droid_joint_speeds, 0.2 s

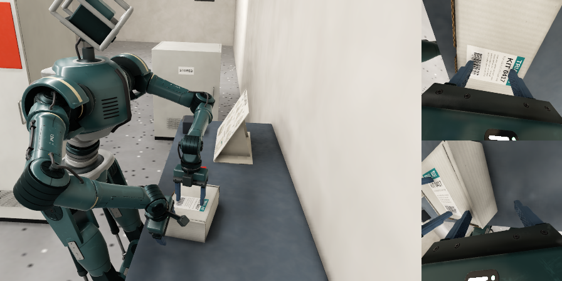R joints 74 59 -111 114 -89 36 -136, 352 -154 61, -1 53 -85, 2 -85 -53, 93. L joints 72 11 -95 93 -107 82 -5, 388 -26 92, -1 0 -100, 100 1 -1, 76. Torso joints 445. Base. Camera 679 -975 753, -21 89 -40, 97 25 4

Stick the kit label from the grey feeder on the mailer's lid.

[-0.01, -0.01, 0.01, -0.03, 0.03, 0.00, -0.03, 0.16, -0.05, -0.03, -0.03, -0.10, -0.03, -0.05, -0.05, 0.31, 0.000, 0.000, 0.000, 0.00]
